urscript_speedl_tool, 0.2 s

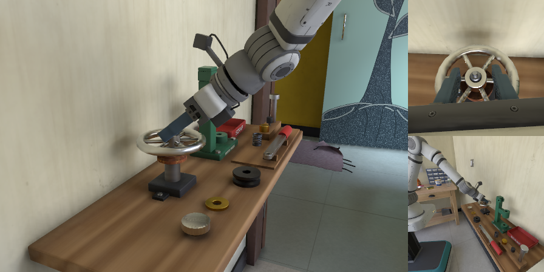R -59 197 615, -74 63 22, 29 0 96, 45. Camera 314, 0 32 95, 100 0 0

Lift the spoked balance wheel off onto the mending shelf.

speedl(in_tool([-0.001, -0.001, 0.000, 0.00, 0.00, 0.00]), a=5)
rq_move(244)
